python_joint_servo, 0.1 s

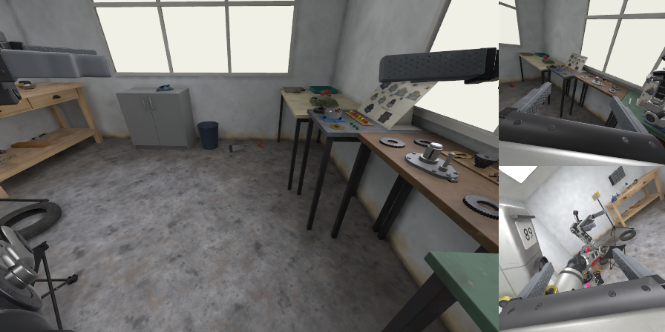R joints 64 0 -7 111 -70 90 17, 292 5 410, -39 92 -7, 85 33 -41, 110. L joints 7 59 82 136 -72 89 12, 259 355 387, 93 -37 -7, -37 -93 -5, 110. Torso joints 352. Base. Head 30 31. Camera 119 45 398, 74 42 -52, 49 -87 0
right.servo_j([1.114, -0.003, -0.121, 1.932, -1.224, 1.572, 0.290])
right.gripper.move(0.110)
left.servo_j([0.119, 1.026, 1.430, 2.375, -1.256, 1.559, 0.205])
left.gripper.move(0.110)
torso.move(0.352)
base.move(0.000, 0.000, 0.000)
head.move(0.517, 0.543)

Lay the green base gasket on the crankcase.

right.servo_j([1.113, -0.002, -0.121, 1.933, -1.223, 1.573, 0.290])
left.servo_j([0.119, 1.026, 1.429, 2.375, -1.258, 1.558, 0.204])
base.move(0.000, 0.000, -0.097)
